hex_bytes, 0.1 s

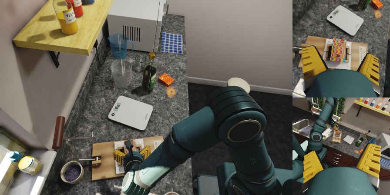R 692 331 357, -94 31 -12, -23 -38 90, 87. L -6 697 231, -10 68 73, 99 0 14, 87. Camera 1773, 6 81 58, 100 -7 0

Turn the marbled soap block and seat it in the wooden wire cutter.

80080080080080080000A7FA7F980B800800800009
